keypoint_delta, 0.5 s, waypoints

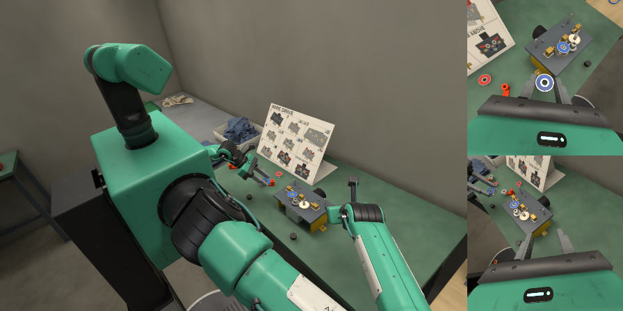R 221 654 568, 0 67 75, 100 0 0, 50. L 7 716 835, 68 70 -24, -33 0 -94, 38. Base. Camera 851, -10 56 82, 98 18 0

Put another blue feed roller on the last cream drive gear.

R500500499 L635472411454499461480499425 B500500500
